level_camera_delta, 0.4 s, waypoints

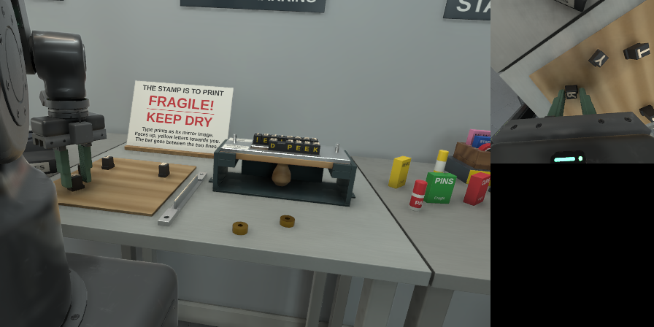R -313 228 550, 0 100 0, 55 0 84, 27. Base. Camera 251, 2 31 95, 100 -6 0

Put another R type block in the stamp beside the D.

R500499499500498500484 B500500500
